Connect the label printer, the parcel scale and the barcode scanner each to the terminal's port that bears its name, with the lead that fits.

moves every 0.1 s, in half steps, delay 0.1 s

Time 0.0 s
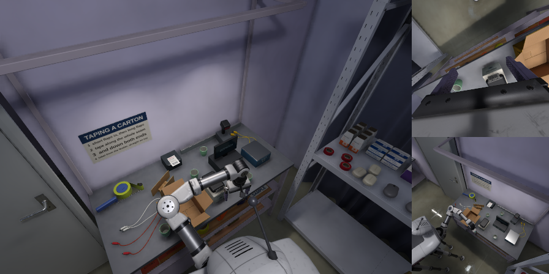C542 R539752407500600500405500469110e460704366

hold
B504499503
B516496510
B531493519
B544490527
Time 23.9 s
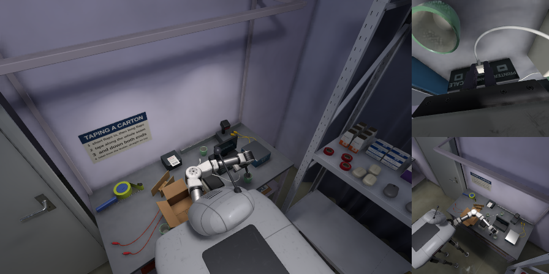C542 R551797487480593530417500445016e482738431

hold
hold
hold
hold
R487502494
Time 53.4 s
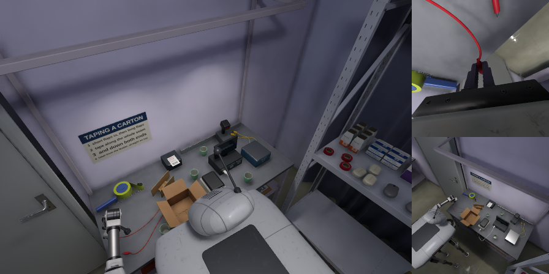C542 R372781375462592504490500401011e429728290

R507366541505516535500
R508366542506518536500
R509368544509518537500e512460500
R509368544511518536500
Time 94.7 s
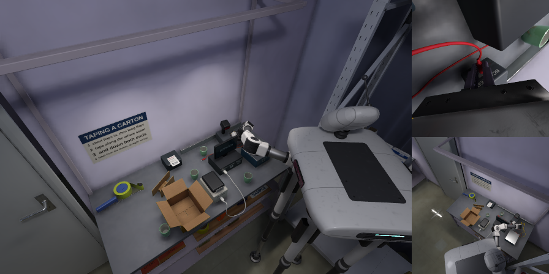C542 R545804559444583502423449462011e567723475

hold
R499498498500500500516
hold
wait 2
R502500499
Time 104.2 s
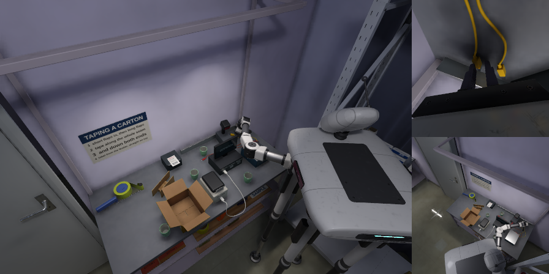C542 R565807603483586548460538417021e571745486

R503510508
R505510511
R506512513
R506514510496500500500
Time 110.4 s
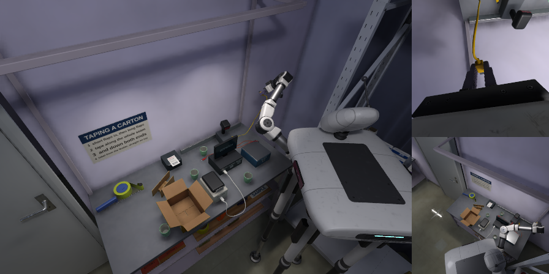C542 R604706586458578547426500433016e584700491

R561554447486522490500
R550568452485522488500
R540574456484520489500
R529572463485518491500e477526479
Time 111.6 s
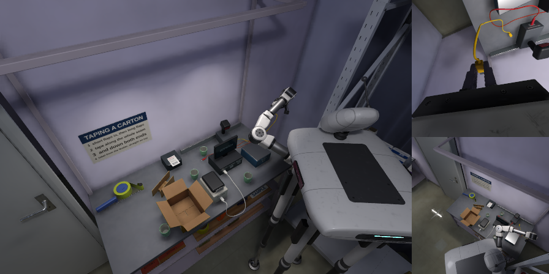C542 R621731568481590539410500456016e575711484

B486507506
B472513513
B459519519
B452523522
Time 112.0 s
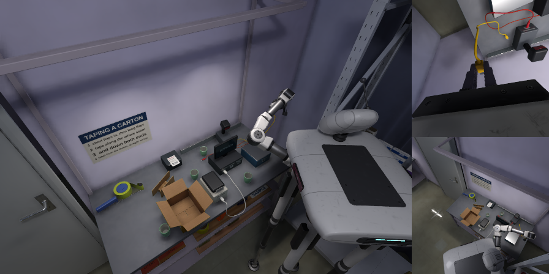C542 R612732560480590539411500454016e566711471

B450524523
B454522521
B462518518
B474512512
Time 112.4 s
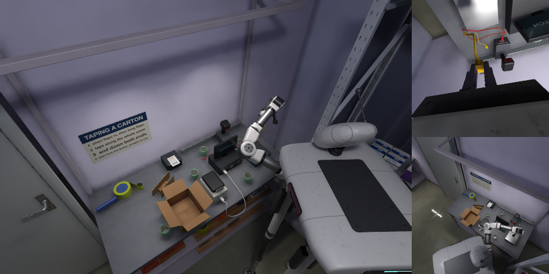C542 R590731536478590538415500448016e550711446

B489505505
hold
hold
hold
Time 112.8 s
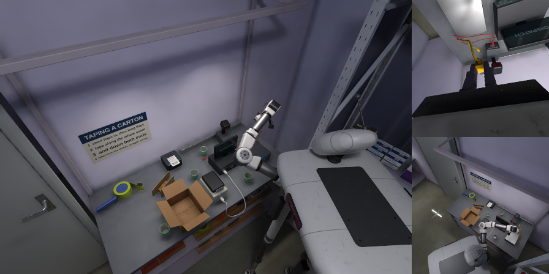C542 R585731531477590537415500447016e548711443

hold
hold
hold
hold
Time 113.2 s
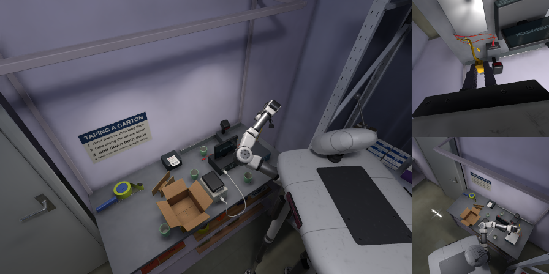C542 R585731531477590537415500447016e548711443

hold
R518492505
R536482513
R561470521
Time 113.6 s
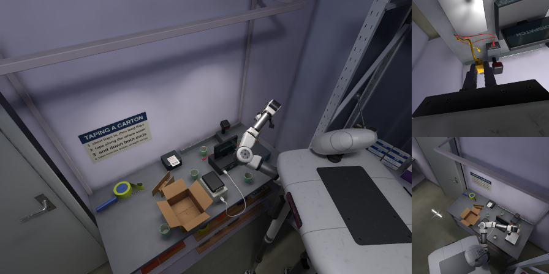C542 R588730532477590537415500447016e550709446

R579462524
R591456528
R595454530499500498500
R595454530
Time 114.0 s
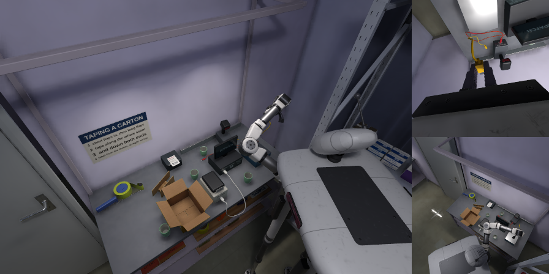C542 R607721538477590536416500446016e561700458

R588460527
R559488508499500498500
R522520482
R478548462497500499500
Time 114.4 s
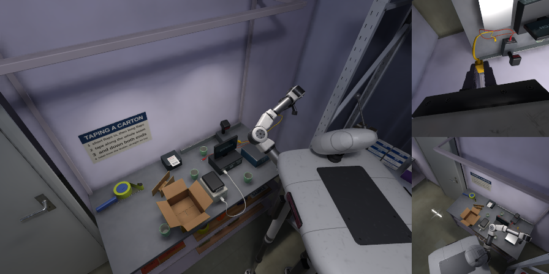C542 R620717541477591535416500446016e569695465

R448564452496498498500
R436572448
R434572447496498498500
R435570446e440558439
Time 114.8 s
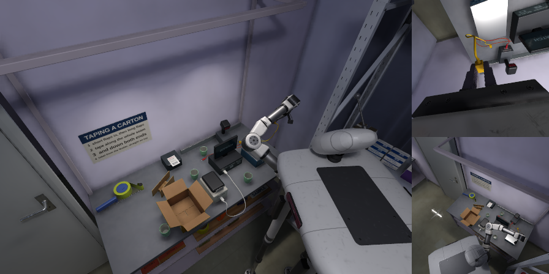C542 R610731530478591534416500445016e555705453

R436570448496498498500
R436570448e454536420
R435572449e463520408
R439576451497498499500e467530414
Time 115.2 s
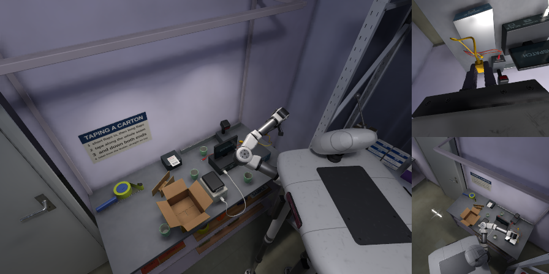C542 R596746519479592532417500444016e545714436

R445582454
R451588460497500499500
R459594465497500499500
R468598473
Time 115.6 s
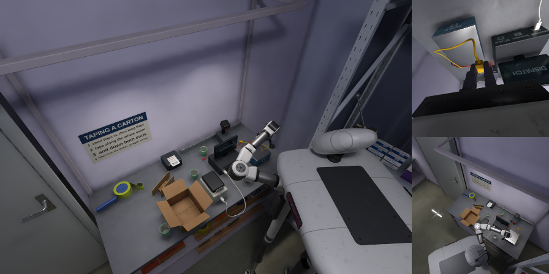C542 R584764510479593531417500444016e540725422

R477602482
R485602488
R490596492e498556489
R497574495e498544494
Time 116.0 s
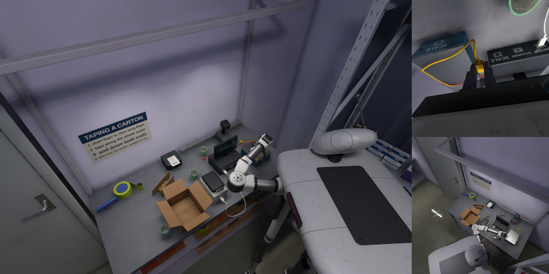C542 R580786506480593530417500444016e538737416

R499550498
R500524500
R500506500
hold
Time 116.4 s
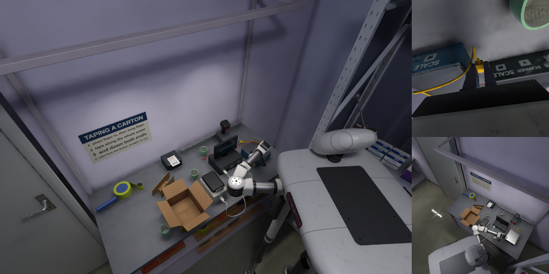C542 R579795506480593530417500444016e538740416

hold
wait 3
R487504494
R472510489
R460514485
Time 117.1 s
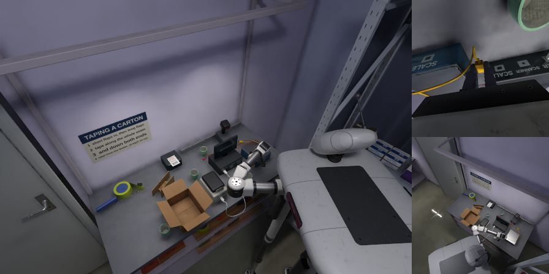C542 R577796505480593530417500444016e538740413

R452518483
R450526489
R456528497
R468522506e502514492
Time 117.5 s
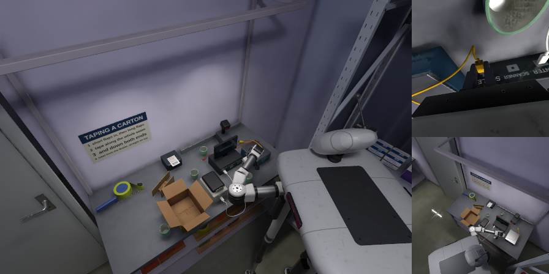C542 R566802503480593530417500444016e539742404

R480512510e501512502
hold
R499502503
hold
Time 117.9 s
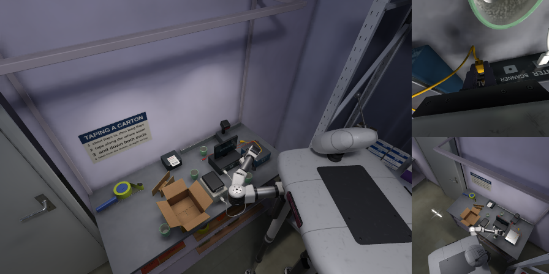C542 R564803504480593530417500444016e539744405

hold
R498498501
R498498504
R495500508
R494502509
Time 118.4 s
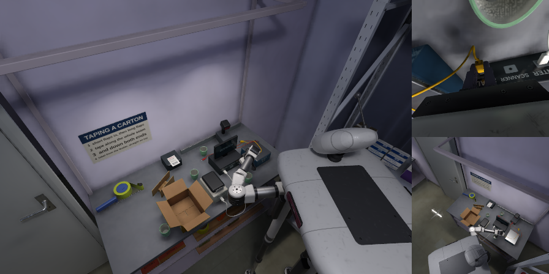C542 R564803505480593530417500444016e539744405

R494500509
R494500509
R490500511
R490500511
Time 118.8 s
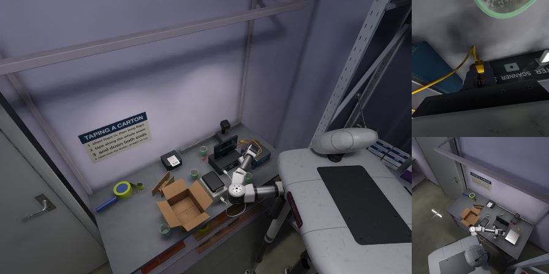C542 R563803506480593530417501444016e539744407

R490500511
R490500511
R487502513501498502500
R486502516
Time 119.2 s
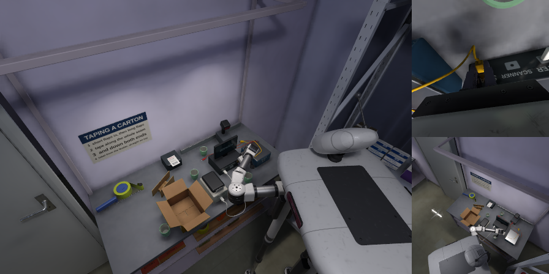C542 R562803508480594530417500444016e539744408

R487502513
R498502501500500500500
hold
hold
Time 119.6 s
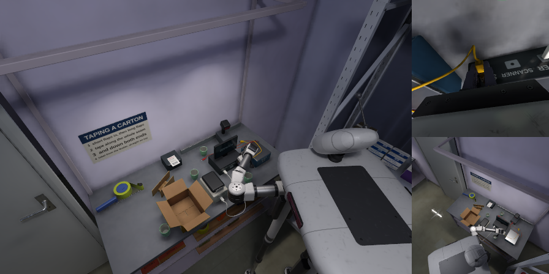C542 R562803508480594529417500444016e539743408

R498502501501498502500
hold
R498500501500500500500
R497500499500500500500
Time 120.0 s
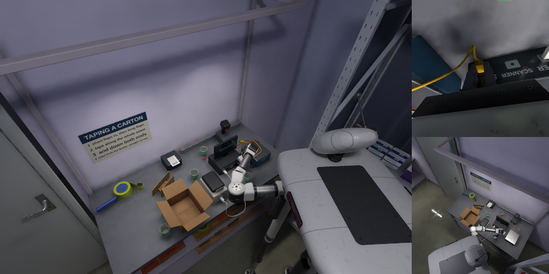C542 R562803508480593530418500443016e539743408

R500500496
hold
R501500494
hold
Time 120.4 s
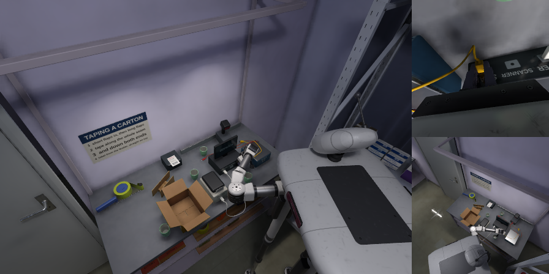C542 R562803508480593530417500444016e539743408

hold
R500500500500500500500
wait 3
R500500500500500500511
hold
hold
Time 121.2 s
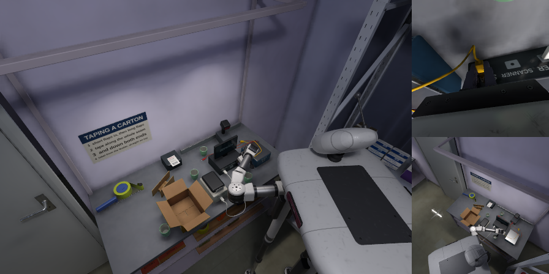C542 R562803508480593530417500444016e539743408

hold
hold
hold
R501496497
R503478493
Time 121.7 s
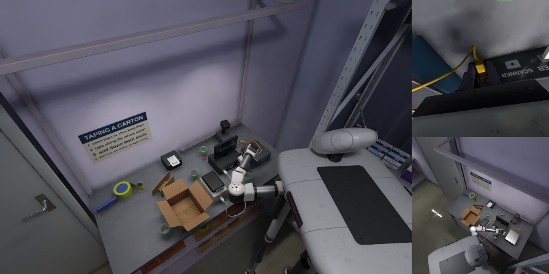C542 R562803508480593530417500444027e539743408

R509458492499496498500
R523432502498492497500
R536414515497486495500
R544408532497480492500
